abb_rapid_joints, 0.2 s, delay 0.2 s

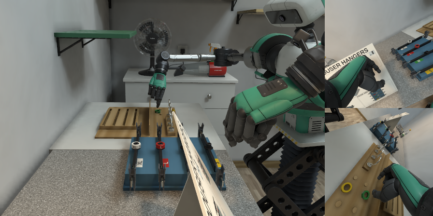R joints 77 66 -72 88 115 -69 -75, 517 -277 65, 17 1 -99, 4 100 1, 21, tips 15 22 124, 15 73 126, 7 43 74, -10 40 66, -21 39 60. L joints 97 111 -74 109 110 -68 1, 381 476 217, 3 -25 -97, -100 2 -4, 12, tips 15 -28 124, 15 -66 125, 7 -43 74, -10 -41 66, -21 -40 59. Torso joints 273. Base. Camera 553 926 421, -4 -95 -30, -100 4 2
T_ROB_R: MoveAbsJ [77.3,65.7,-72.1,88.4,115.4,-69.2,-75.2], vmax, fine, tool0;
T_ROB_R: g_MoveTo 21.4;
T_ROB_R: Set_thumb [14.7,21.6,124.3];
T_ROB_R: Set_index [15.1,73.0,125.9];
T_ROB_R: Set_middle [6.5,43.1,74.3];
T_ROB_R: Set_ring [-9.7,40.3,66.1];
T_ROB_R: Set_little [-21.5,39.1,59.9];
T_ROB_L: MoveAbsJ [97.0,111.0,-73.6,108.6,110.0,-68.1,1.0], vmax, fine, tool0;
T_ROB_L: g_MoveTo 12.3;
T_ROB_L: Set_thumb [15.0,-27.6,124.5];
T_ROB_L: Set_index [15.2,-66.4,125.2];
T_ROB_L: Set_middle [6.5,-43.4,73.8];
T_ROB_L: Set_ring [-9.7,-40.7,66.2];
T_ROB_L: Set_little [-20.9,-39.5,59.1];
Set_torso [272.8];
Set_base [0.0,0.0,0.0];

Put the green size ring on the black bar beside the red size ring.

T_ROB_R: MoveAbsJ [76.1,66.7,-71.0,84.7,116.7,-72.1,-81.5], vmax, fine, tool0;
T_ROB_R: g_MoveTo 21.7;
T_ROB_R: Set_thumb [14.9,21.8,124.3];
T_ROB_R: Set_index [15.0,73.0,125.8];
T_ROB_R: Set_middle [6.5,43.3,73.8];
T_ROB_R: Set_little [-21.6,39.6,59.4];
T_ROB_L: g_MoveTo 12.5;
T_ROB_L: Set_thumb [15.2,-27.7,124.5];
T_ROB_L: Set_index [15.0,-66.3,125.0];
T_ROB_L: Set_middle [6.4,-43.6,73.8];
T_ROB_L: Set_ring [-9.7,-40.7,65.8];
T_ROB_L: Set_little [-21.5,-39.5,58.4];
Set_base [0.0,0.1,0.0];
